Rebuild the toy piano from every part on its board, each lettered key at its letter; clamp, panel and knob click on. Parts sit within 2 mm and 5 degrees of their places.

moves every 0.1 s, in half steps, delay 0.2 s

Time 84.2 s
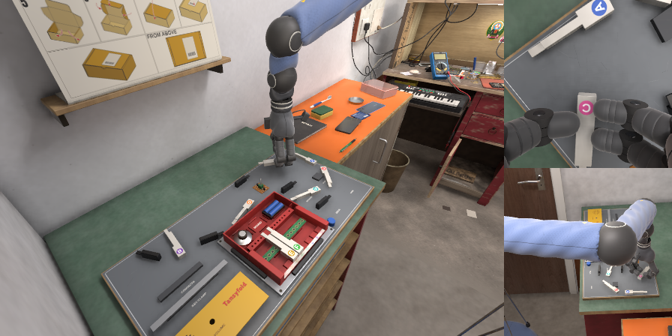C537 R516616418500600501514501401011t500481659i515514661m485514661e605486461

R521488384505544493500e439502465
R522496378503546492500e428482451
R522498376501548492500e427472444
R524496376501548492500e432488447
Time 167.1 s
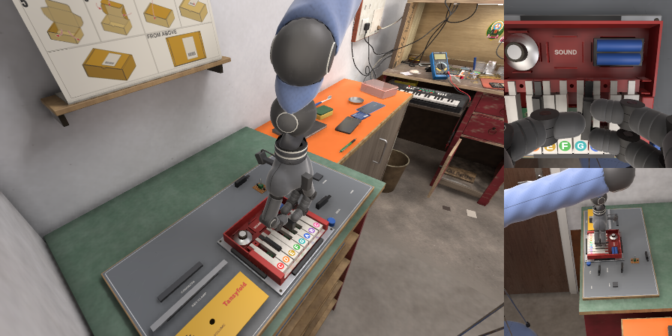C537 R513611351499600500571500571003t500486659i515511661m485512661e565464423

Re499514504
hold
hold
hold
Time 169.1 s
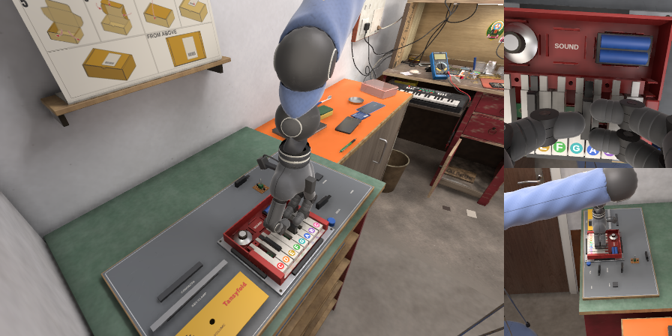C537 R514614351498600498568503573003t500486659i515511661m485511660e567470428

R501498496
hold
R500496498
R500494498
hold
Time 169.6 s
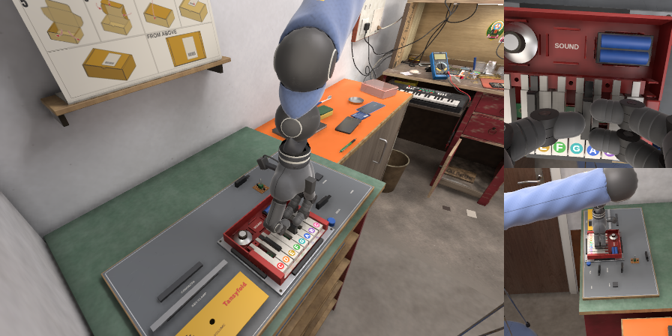C537 R514614350498600498568503573003t500486659i515511661m485511660e567470428

R503494496
hold
hold
R500498498
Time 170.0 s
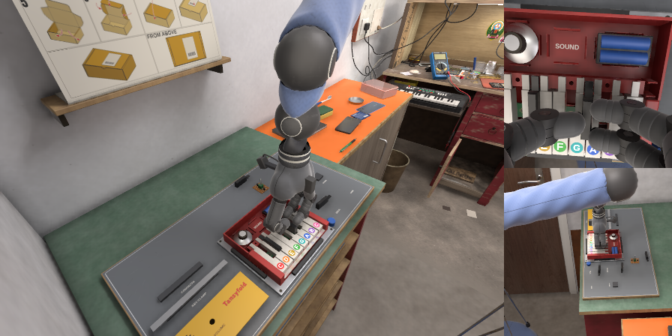C537 R514614350498600498568503573003t500486659i515511661m485511661e567470428

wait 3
R502498498498500500500
R502502498
R500506498
R500508498
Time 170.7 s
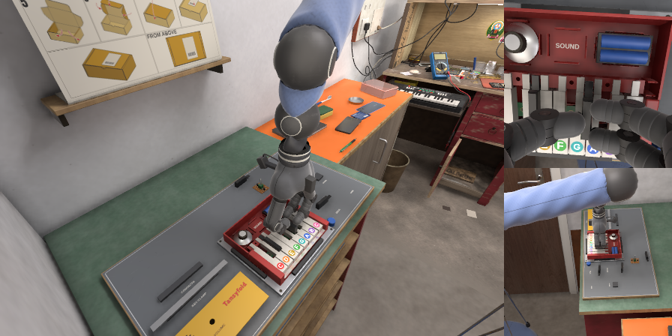C537 R514614350498600497568504573003t500486659i515511661m485511661e567470428

R502498498
R502496498
hold
hold
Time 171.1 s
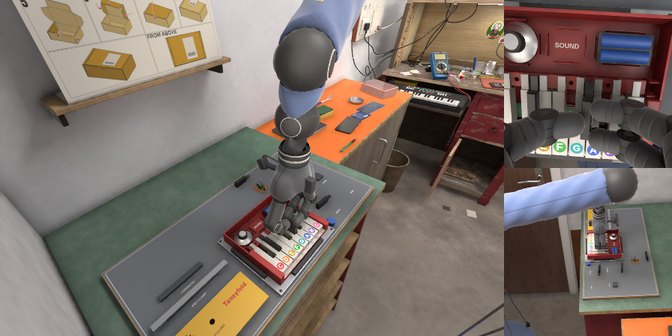C537 R514614350498600497568504573003t500486659i515511661m485511660e567471429

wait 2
R500496498
hold
R500494498
hold
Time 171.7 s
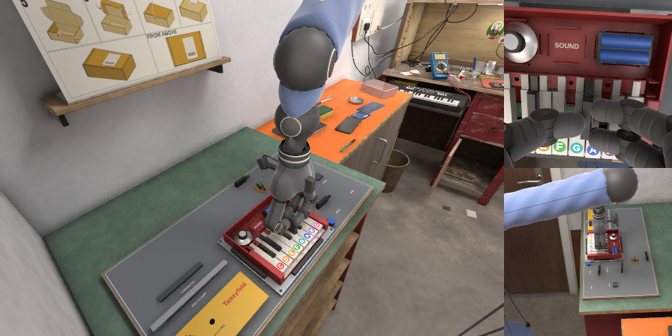C537 R514614350498600497568504573003t500486659i515511661m485511661e568470429

R502494498
hold
hold
hold
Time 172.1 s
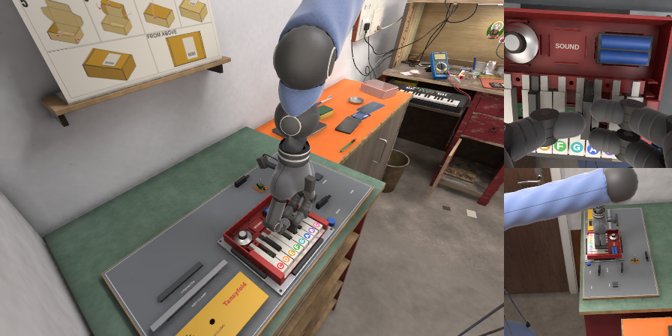C537 R514614351498600497568504573003t500486659i515511661m485511661e568470429

R501498496
R501498496498500498500
R501500496
R500504498
R500508498
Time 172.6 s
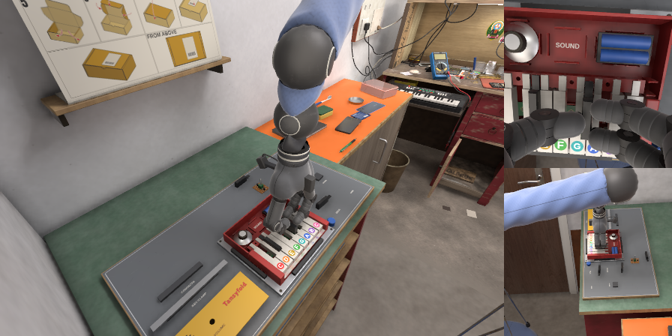C537 R514614350499600496568504573003t500486659i515511661m485511661e568470429

R500510498
R502508498
R503506496
R503506496
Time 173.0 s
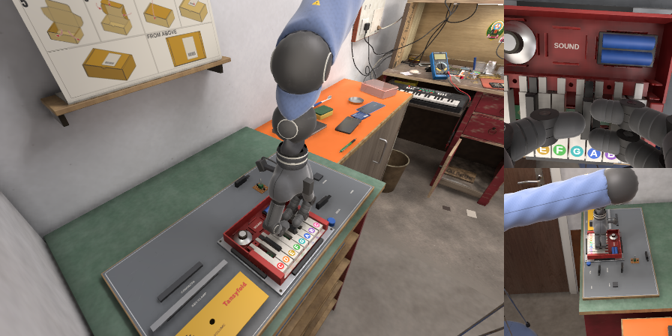C537 R514616350499600496568504573003t500486659i515511661m485511661e567472429

hold
R500500498
hold
hold
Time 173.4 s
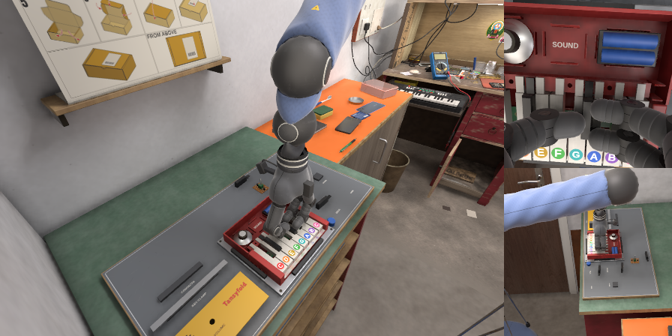C537 R514617350499600496568504573003t500486659i515511661m485511661e567473429

hold
Rt500503498i500497498m500498499
Rt500501500i500499500m500499500
Rt500499500i500501500m500501500
Rt500497500i500502500m500502500
Rt500496500i500504500m500504500
Rt500495500i500505500m500505500
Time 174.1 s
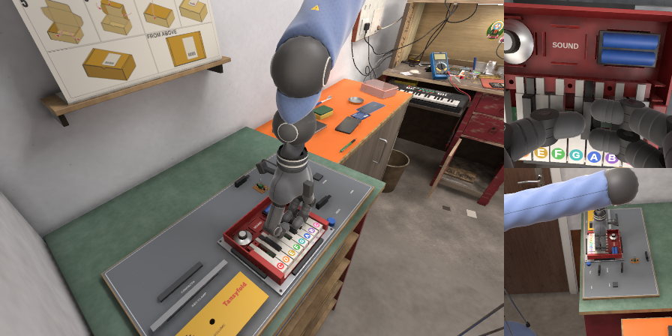C537 R514617350499600496568504573003t500486659i515512661m485512661e567473429

Rt500498500i500505500m500504500
Rt500499500
R502496498i500501500
R502490498500502500500
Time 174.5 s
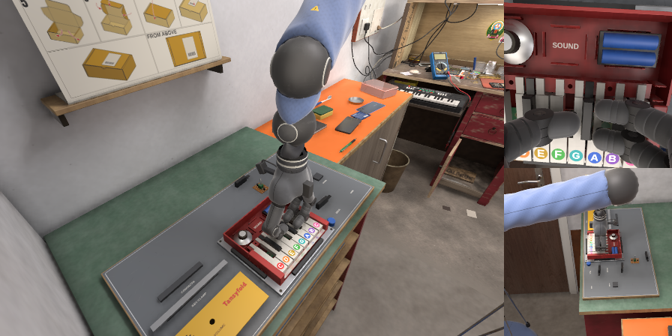C537 R514617350499600496568504573013t500481659i515517661m485516661e567473429

R504482501500506500500
R511476506502516500500
R518472513502530500500
R528478523502548500500e529496530
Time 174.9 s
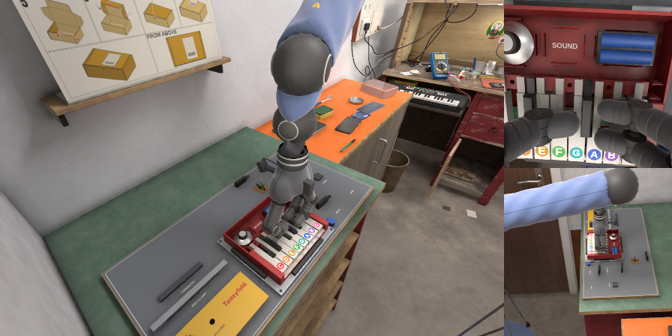C537 R514616351499600496570504571014t500481659i515518661m485517661e568472429

R539488533502564498500m500500499e536506539
R546496539502578498500e541516546
R549498543502586498500e544522549
R551498546502590498500e546520547
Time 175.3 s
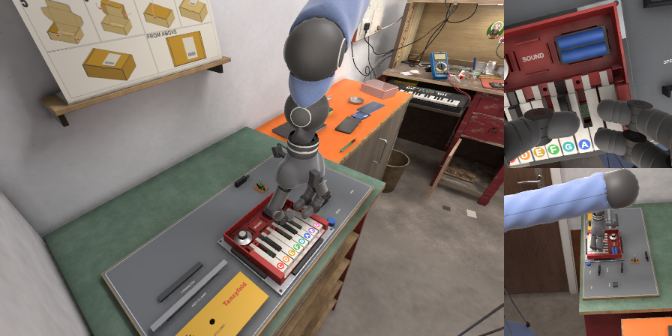C537 R519612356498600497589503545014t500481659i515518661m485517660e573471435

R551498544503590496500e547520545
R551498544503590496500e549516543
R548502541501586496500e550518541
R542510536500574498500e546522539
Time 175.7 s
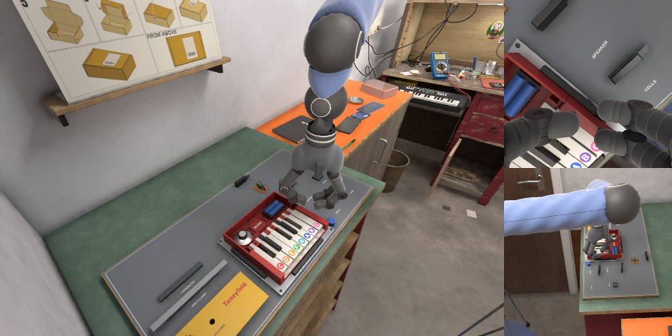C537 R530612365498600499598502482014t500481659i515518661m485517660e583475445

R534518528500558498500e534524528
R523516516502538498500e519520518
R513510508502520498500
R506504503500510498500
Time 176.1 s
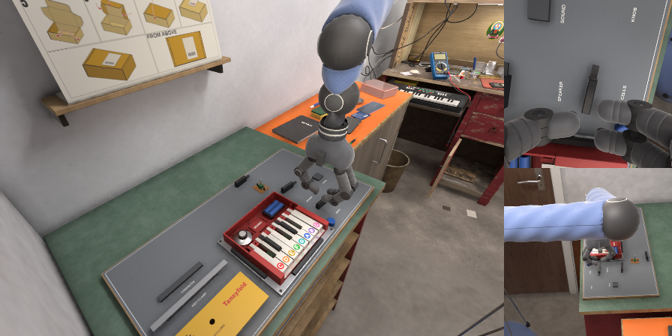C537 R539614374499600500575500434014t500481659i515518661m485517660e593478453

R504502501500506500500
hold
hold
hold
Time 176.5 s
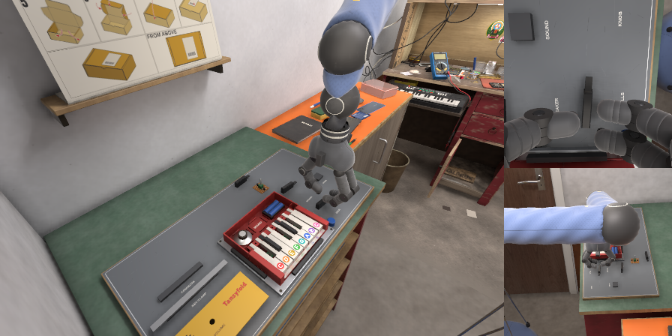C537 R540616375500600500567500426014t500481659i515518661m485517660e594480454

hold
hold
R500502498
R500506500
R500512500
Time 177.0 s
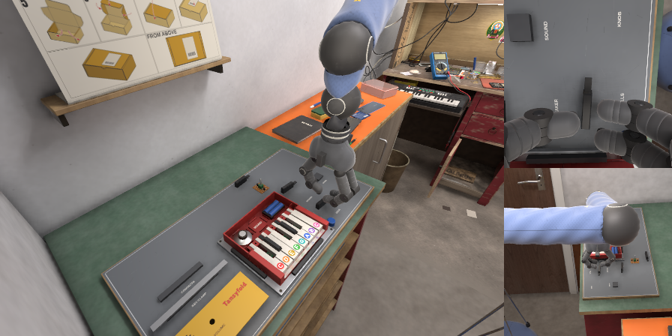C537 R541616375500600500567500426014t500481659i515518661m485517660e594480454

R500516498
R501516496
R500512498
R500508498
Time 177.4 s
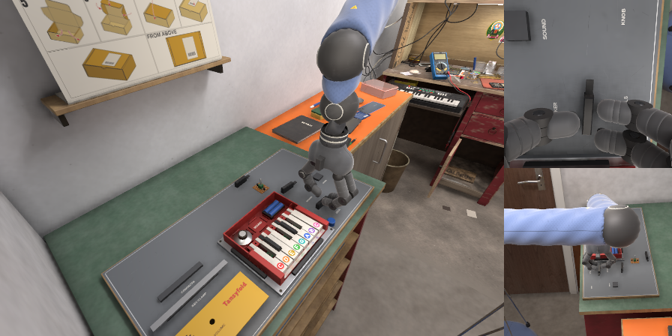C537 R540620375500600500567500426014t500481659i515518661m485517660e593482454

R502504498
hold
hold
hold
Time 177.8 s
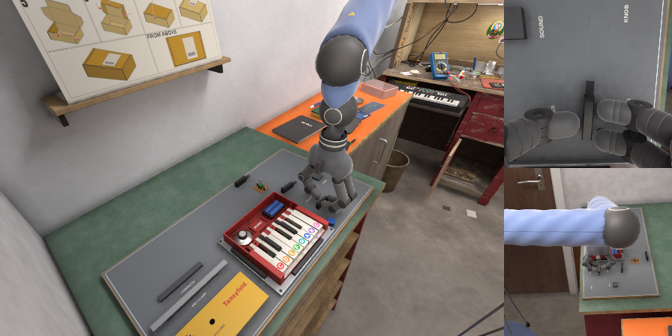C537 R540622376500600500567500426014t500481659i515518661m485517660e593484454

Rt500506499i500494499m500495500
R500498498
Rt500505500i500495500
Rt500503500i500495500m500495500
Rt500498500i500499500m500495500
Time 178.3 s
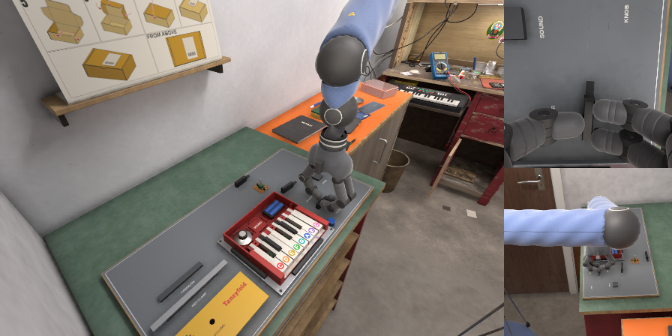C537 R540622376500600500567500426005t500486658i515513660m485513660e593484454

Rt500500499m500500499
Rt500502498i500498499m500500499
Rt500503498i500498499
R501492496500498500500t500503499m500499500
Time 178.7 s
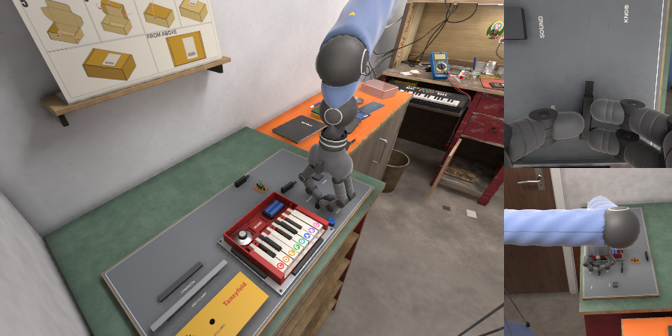C537 R540622376500600500567500426004t500485658i515511660m485511660e593484454

R497480493500496500500
R488462486500486500500m500498499e490474488
R476442473500470500500i500497499
R457438456500450500500
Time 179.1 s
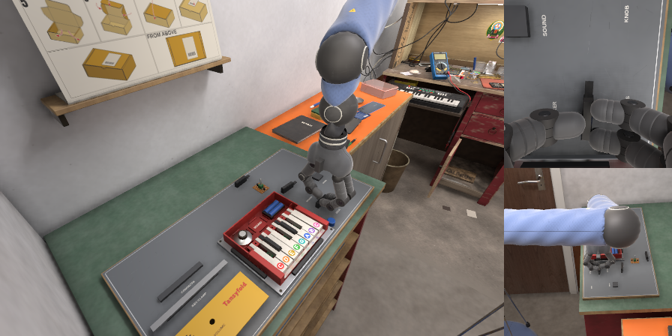C537 R540619375500600500569500427003t500486658i515512660m485512660e593483454

R442452437500430500500
R426470424502414500500e422466427
R419488417502402500500e412470413
R416496414500398500500e415480410
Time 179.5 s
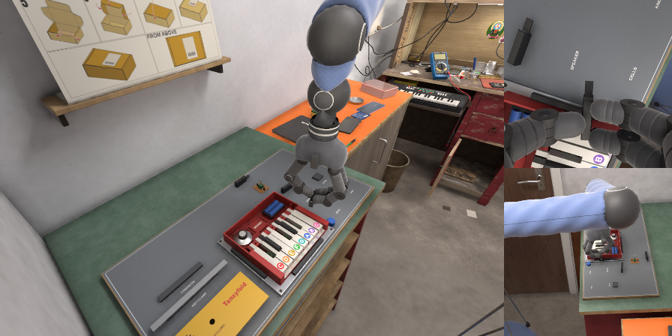C537 R529609365500600500592500462003t500486659i515511660m485512660e585475446

R416496412500396500500e420486411
R421498419500404502500e432490417
R431498429498416502500e443492423
R447504444498434502500e458496440
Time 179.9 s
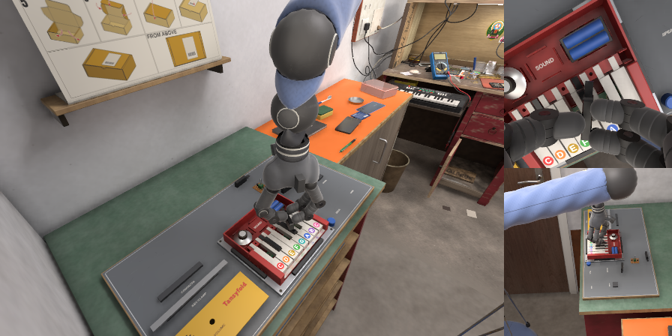C537 R511608347500600501594500534003t500486659i515511660m485512660e566469427

R464514461500454502500
R480518478500472502500
R492514488
R499508496
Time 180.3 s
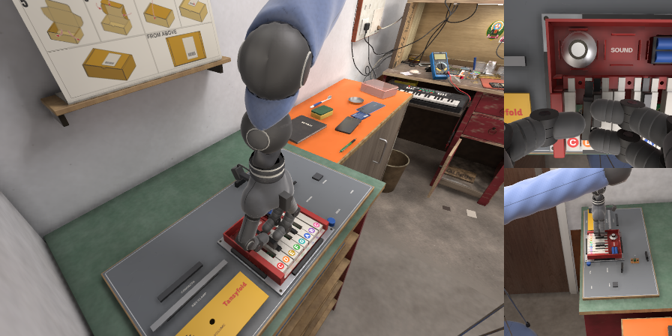C537 R501610337500600501571500571003t500486659i515511660m485512660e556467412

R502504498500500502500
hold
hold
hold
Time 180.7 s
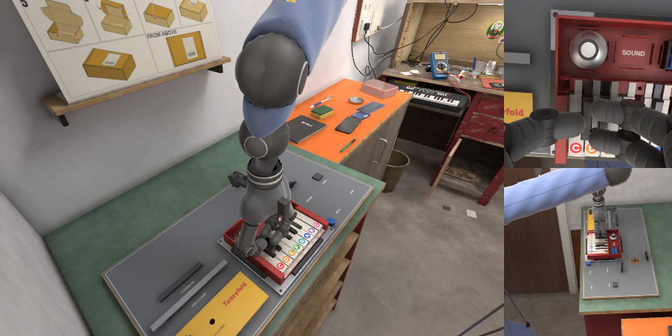C537 R500613336499600500568501573003t500486659i515511660m485512660e555469411

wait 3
R501498496
R503498494496500501500
R503500494495500503500
R502504498
R501508496
